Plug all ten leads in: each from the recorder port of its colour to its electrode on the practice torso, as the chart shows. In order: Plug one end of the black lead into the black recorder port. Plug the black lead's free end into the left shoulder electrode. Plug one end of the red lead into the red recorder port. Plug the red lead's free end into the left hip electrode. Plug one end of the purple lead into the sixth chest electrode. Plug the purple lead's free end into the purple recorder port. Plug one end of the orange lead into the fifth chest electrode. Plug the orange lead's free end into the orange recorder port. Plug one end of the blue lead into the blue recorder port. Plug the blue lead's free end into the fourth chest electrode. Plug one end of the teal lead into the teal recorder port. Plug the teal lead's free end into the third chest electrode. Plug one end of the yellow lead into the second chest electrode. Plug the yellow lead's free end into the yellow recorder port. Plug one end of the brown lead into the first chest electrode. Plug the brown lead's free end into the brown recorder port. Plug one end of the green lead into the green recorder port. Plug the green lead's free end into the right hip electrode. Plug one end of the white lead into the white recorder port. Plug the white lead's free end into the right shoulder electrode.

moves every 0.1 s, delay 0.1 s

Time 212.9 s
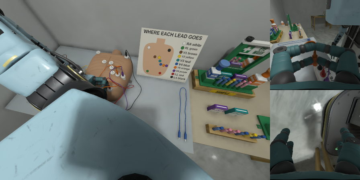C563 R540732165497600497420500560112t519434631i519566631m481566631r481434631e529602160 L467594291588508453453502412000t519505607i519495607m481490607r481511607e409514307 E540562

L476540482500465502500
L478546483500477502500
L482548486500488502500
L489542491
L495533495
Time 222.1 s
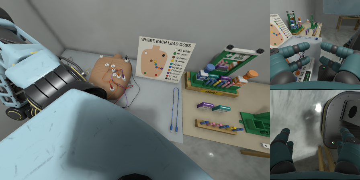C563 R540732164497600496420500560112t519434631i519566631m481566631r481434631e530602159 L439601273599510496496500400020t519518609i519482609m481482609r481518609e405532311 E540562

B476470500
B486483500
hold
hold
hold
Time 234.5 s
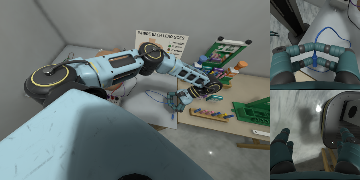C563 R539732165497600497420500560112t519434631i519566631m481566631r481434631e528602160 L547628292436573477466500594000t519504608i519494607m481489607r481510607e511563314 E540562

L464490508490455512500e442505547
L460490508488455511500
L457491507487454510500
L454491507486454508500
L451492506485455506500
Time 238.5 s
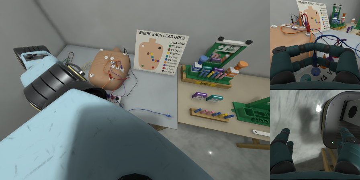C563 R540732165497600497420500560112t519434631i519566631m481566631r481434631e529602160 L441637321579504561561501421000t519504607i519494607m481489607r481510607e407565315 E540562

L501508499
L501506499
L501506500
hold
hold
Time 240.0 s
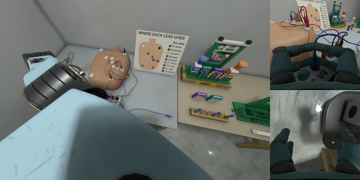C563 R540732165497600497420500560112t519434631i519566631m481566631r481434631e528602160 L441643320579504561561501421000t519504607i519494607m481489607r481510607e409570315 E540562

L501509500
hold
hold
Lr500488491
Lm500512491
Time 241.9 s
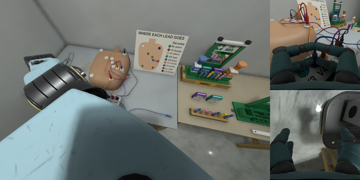C562 R540732166497600497420500560112t519434631i519566631m481566631r481434631e529602161 L441645321579504562562501421000t519505608i519493608m481490607r481509607e409572314 E540562

hold
L501503502t500492493i500513489m500511492r500489492
L501499502t500499496i500505494m500505496r500496496
L501497502t500509500i500494500m500496501r500505501
L501496502t500513501i500489501m500492502r500509502
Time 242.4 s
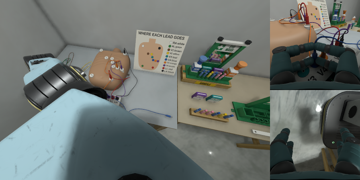C562 R540732166497600497420500560112t519434631i519566631m481566631r481434631e529602161 L441645320579505562562501421000t519506608i519493607m481490607r481509607e409572314 E540562

Lt500513502i500487502m500490503r500510503
Lt500507501i500492502r500509503
Lt500502500m500497501
Li500499500r500505502
hold
Lr500504502
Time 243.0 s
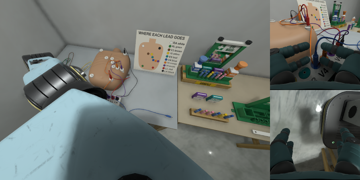C563 R540732165497600497420500560112t519434631i519566631m481566631r481434631e529602160 L441644320579504561561501421021t519518609i519482609m481481609r481519609e409571313 E540562

hold
L502500499
L503500499r500503502
Lr500502502
L503500500
L503501500
L503501500
Lt500495500i500505500m500505500r500496501
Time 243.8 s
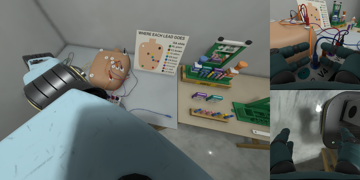C563 R540732165497600497420500560112t519434631i519566631m481566631r481434631e529602160 L441644320579504561561501421021t519518609i519482609m481481609r481518609e409571313 E540562

L503500500r500495500
Lt500495500i500505500m500505500r500495500
Lt500495500i500505500m500505500r500495500
L501500500t500495500i500505500m500501500r500495500
Lt500495500i500505500m500499500r500495500
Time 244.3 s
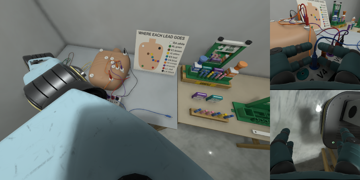C563 R540732165497600497420500560112t519434631i519566631m481566631r481434631e529602161 L442644320579504561561501421008t519512609i519488609m481487609r481513609e409571314 E540562

Lt500495500i500505500r500500499
Lt500495500i500505500r500501499
Lt500495500i500505500
Lt500498498i500503498m500503498r500497498
Lt500494494i500509492m500510494r500490494
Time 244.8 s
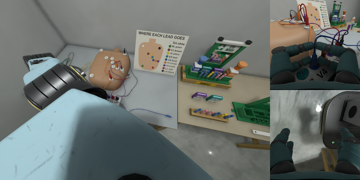C563 R540732165497600497420500560112t519434631i519566631m481566631r481434631e529602160 L442644320579504561561501421000t519507611i519491611m481485609r481513609e409571313 E540562

Lt500490490i500515486m500515489r500484489
Lt500488490i500517485m500516488r500484488
Lt500489491
Lt500491493i500514488
hold
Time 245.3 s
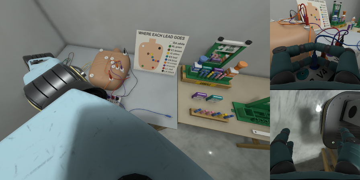C563 R540732165497600497420500560112t519434631i519566631m481566631r481434631e529602160 L442644320579504561561501421000t519505608i519494608m481488608r481510608e409571313 E540562

hold
L501500500
L501501500
L501502500
hold
L501503500
L501504500
L501505500
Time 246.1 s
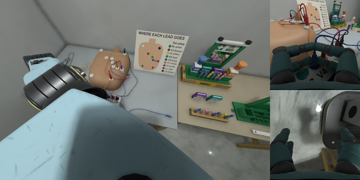C563 R540732165497600497420500560112t519434631i519566631m481566631r481434631e529602161 L441645320579504561561501421000t519505608i519494608m481488608r481510608e409572314 E540562

L501505500
L501505500
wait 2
L501505500
L501506501
L501507501
hold
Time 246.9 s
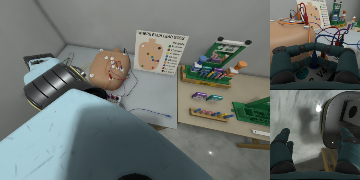C562 R540732166497600497420500560112t519434631i519566631m481566631r481434631e529602161 L441645321579504562562501421000t519505608i519494608m481488608r481510608e409572314 E540562

L501507500
hold
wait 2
L501501501t500493494i500512490m500513490r500487490
L501497501t500501498i500503496m500506495r500495496
L501496501t500510501i500492500m500498499r500505500
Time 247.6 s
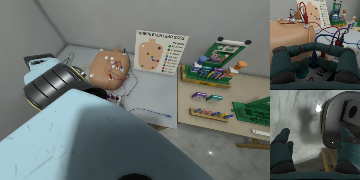C562 R540732166497600497420500560112t519434631i519566631m481566631r481434631e529602161 L441645321579505562562501421000t519505608i519494608m481488608r481509608e409572314 E540562

Lt500513501i500488501m500495500r500509501
Lt500512502i500487502m500494501r500509502
Lt500507501i500492501r500508502
Lt500502501i500497501m500498501r500507502
Lt500499500
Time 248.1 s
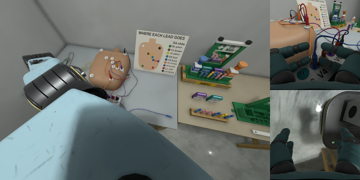C563 R540732165497600497420500560112t519434631i519566631m481566631r481434631e529602160 L442644320579504561561501421022t519519609i519481609m481482609r481516608e409571313 E540562

Li500501500r500506502
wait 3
L502500500
Lr500504503
L503500500
L503500500r500503503
L503500500t500495500i500505500m500505500r500497502
Lr500496501
Lt500495500i500505500m500505500r500495500
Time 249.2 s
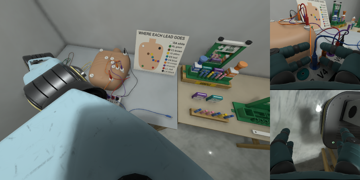C563 R540732165497600497420500560112t519434631i519566631m481566631r481434631e529602160 L442644320579504561561501421016t519516609i519484609m481483609r481517609e409571313 E540562

Lt500495500i500505500m500505500r500495500
Lt500495500i500505500m500500499r500495500
Lt500495500i500505500m500499500r500495500
Lt500495500i500505500r500500499
Lt500495500i500505500
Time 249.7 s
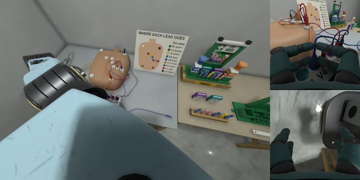C563 R540732165497600497420500560112t519434631i519566631m481566631r481434631e529602161 L442644320579504561561501421001t519508609i519491609m481485609r481511610e409571313 E540562

Lt500495500i500505500
Lt500497497i500505496m500505497r500495497
Lt500493493i500511491m500511493r500488493
Lt500489489i500517484m500517487r500483488
Li500517485r500484488
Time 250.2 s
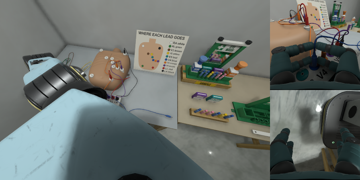C563 R540732165497600497420500560112t519434631i519566631m481566631r481434631e529602160 L442644320579504561561501421000t519507610i519492609m481487609r481510608e409571313 E540562

hold
hold
L500492500
L500483500
L500473500
L500467499
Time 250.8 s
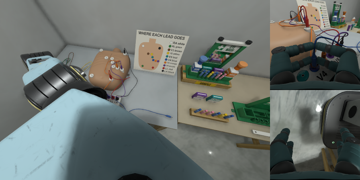C563 R540732165497600496420500560112t519434631i519566631m481566631r481434631e529602160 L442642320579504562562500421000t519507609i519492609m481487609r481509608e408570314 E540562

L500466498
L499467499
L499472498
L498478497
L496486496
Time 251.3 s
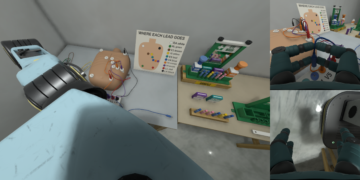C563 R540732165497600497420500560112t519434631i519566631m481566631r481434631e529602160 L441630320579505562562501421000t519507609i519492609m481487609r481509608e406558315 E540562

L494493495
L493501494
L493509493
L495519495
L497527497
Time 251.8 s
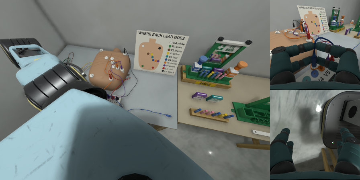C563 R540732165497600497420500560112t519434631i519566631m481566631r481434631e529602160 L439629318579504561561501421000t519507609i519492609m481487609r481509608e405557315 E540562

L500530500
L504527502
L507520504
L509512505
L510505506
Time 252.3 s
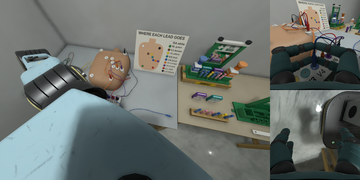C563 R540732165497600497420500560112t519434631i519566631m481566631r481434631e529602160 L439639318579503561561501421000t519507609i519492609m481487609r481509608e407567314 E540562

L509500506
L508498506
L507497505
hold
hold
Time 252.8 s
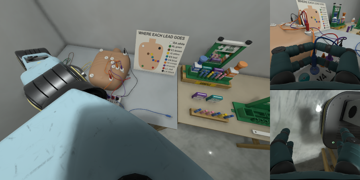C563 R540732165497600497420500560112t519434631i519566631m481566631r481434631e529602160 L442639320579504562562501421000t519507609i519492609m481487609r481509608e407566314 E540562

hold
hold
hold
hold
L501502499
